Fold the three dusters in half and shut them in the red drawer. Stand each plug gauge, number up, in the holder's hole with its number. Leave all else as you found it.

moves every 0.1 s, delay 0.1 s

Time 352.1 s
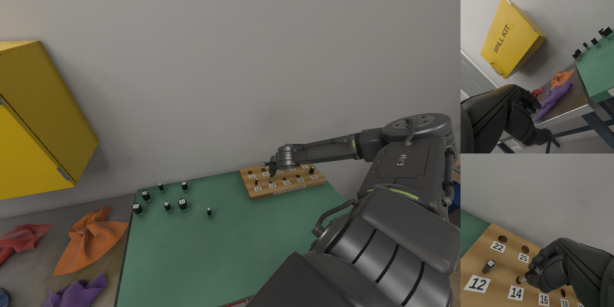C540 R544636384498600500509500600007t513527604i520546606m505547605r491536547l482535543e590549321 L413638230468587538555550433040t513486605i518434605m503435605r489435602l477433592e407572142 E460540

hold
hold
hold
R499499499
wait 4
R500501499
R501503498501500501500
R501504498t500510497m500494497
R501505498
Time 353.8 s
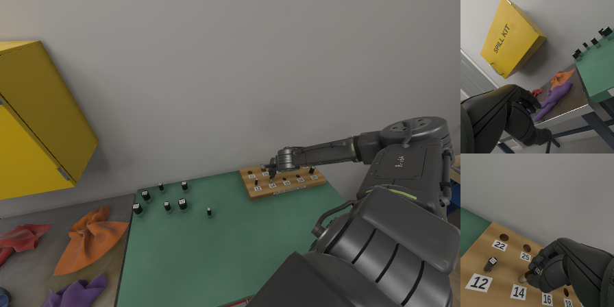C540 R544639384497600501509499600007t513527604i520546606m506547605r491536547l482535543e590551321 L413638230468587538555550433040t513486605i518434605m503435605r489435602l477433592e407572142 E460540

R500503499
R500502500
hold
hold
hold
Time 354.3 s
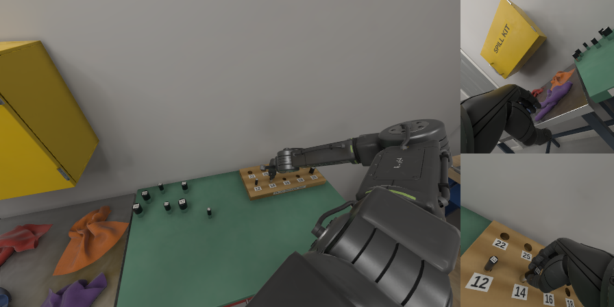C540 R544640384497600501509499600007t513527604i520546606m506547605r491536547l482535543e590552321 L413638230468587538555550433040t513486605i518434605m503435605r489435602l477433592e407572142 E460540

R500501499
R500503499
R500505499
R500506499
R500506499
R500505499
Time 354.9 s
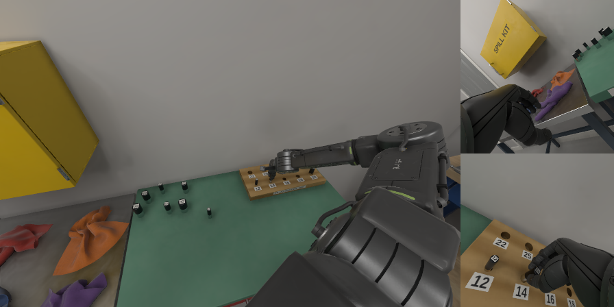C540 R544641384497600501509499600007t513527604i520546606m506547605r491536547l482535543e590553321 L413638230468587538555550433040t513486605i518434605m503435605r489435602l477433592e407572142 E460540

R500504499t501511497i499495498
R500503499
hold
hold
hold
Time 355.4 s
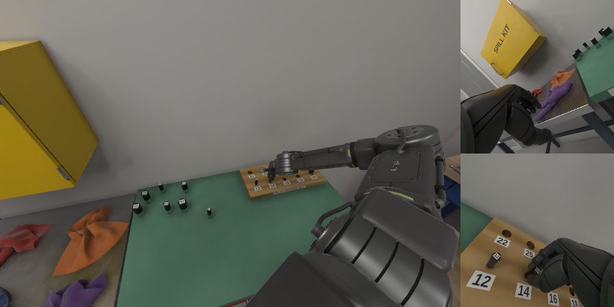C540 R544643384497600501509499600006t513527604i521545605m506547605r491536547l482535543e590555321 L413638230468587538555550433040t513486605i518434605m503435605r489435602l477433592e407572142 E460540

R500500499t501508498i499496499m499495498
Rt500503499i500499499m500498499
Rt500499500i500501500m500501500
Rt500499500m500502500
Rt500498500i500502500m500502500
Rt500498500i500503500m500502500
Rt500494500i500508500m500507500r500499501l500500501
Rt500494500i499511500m500509500r501498503
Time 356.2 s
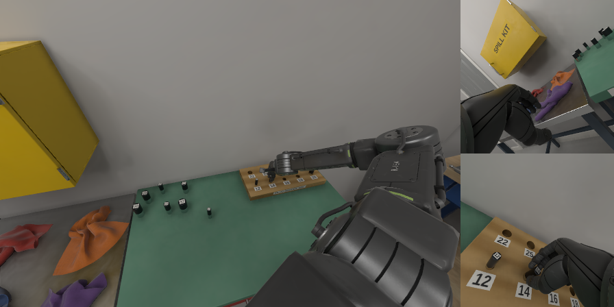C540 R544643384497600501509499600012t513525604i521548605m505550606r491536547l482535543e590555321 L413638230468587538555550433040t513486605i518434605m503435605r489435602l477433592e407572142 E460540

Rt500497500i499508500r500499505l500498504
Rl501497504
Rr500500502l501499504
Rr500501503l501500503
hold
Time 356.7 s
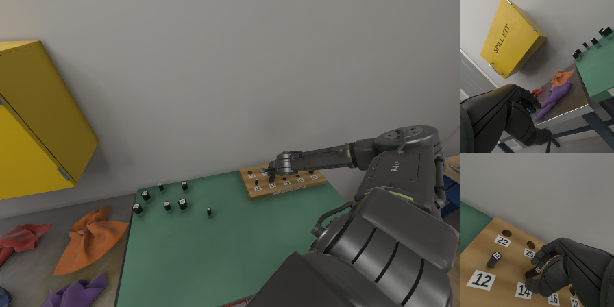C540 R544643384497600501509499600025t513520605i520558606m505558606r491534552l482533547e590555321 L413638230468587538555550433040t513486605i518434605m503435605r489435602l477433592e407572142 E460540

Rr500500502
Rl500500501
Rr500499501
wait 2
R500490499r500500501
R500480499
R499471498
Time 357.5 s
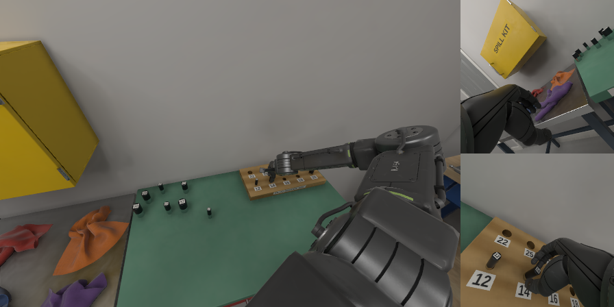C540 R544643384497600501509499600025t513520605i520558606m505558606r492534555l482533550e590555321 L413638230468587538555550433040t513486605i518434605m503435605r489435602l477433592e407572142 E460540

R497468497t500498500i500502500m500502500
R491472493500498500500t500496500i500504500m500504500
R484477489500495500500
R475485484500492499500
R469491480500489499500
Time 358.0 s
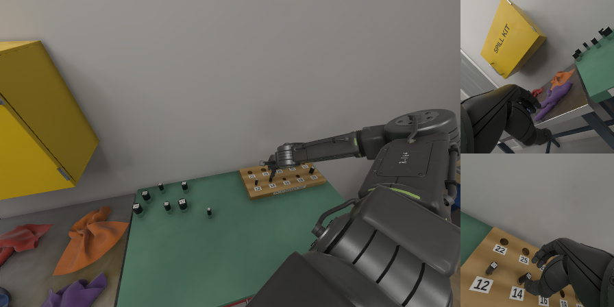C540 R544638383497600501507499600030t513518605i520561606m505561606r492534556l482533550e593550320 L417642228468587538556550434040t513486605i518434605m503435605r489435602l477433592e412576139 E460540

R463496476499488499500
R459498474499487500500
R457499472500487500500
R455500472500486500500
R454500471500486500500
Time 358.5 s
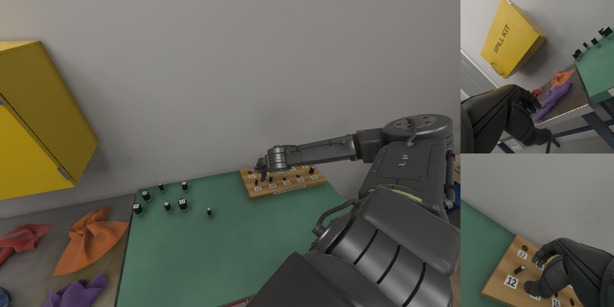C540 R529631375498600501493499600033t513517605i520562606m505562606r492534556l482533550e590550321 L413638230468587538555550433040t513486605i518434605m503435605r489435602l477433592e407572142 E460540

R454500471500485500500
R454499471500485500500
R454499470500485500500
R454499470500486500500
R454499471500486500500
